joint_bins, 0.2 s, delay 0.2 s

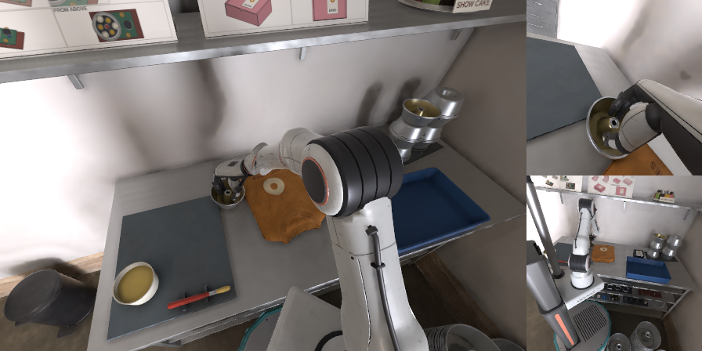R joints -47 36 101 60 33 -100, 410 550 914, -10 6 -99, 14 99 5, 40, tips 21 36 177, 33 97 179, 9 97 178, -14 57 94, -30 55 85. Torso joints 583. Base. Head 26 50. Camera 10 193 1645, 58 28 -77, 44 -90 0

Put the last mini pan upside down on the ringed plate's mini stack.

128 128 128 128 128 128 49 128 130 128 128 127 128 128 126 128 128 128 128 128 128 128 128 128 128 128 128 128
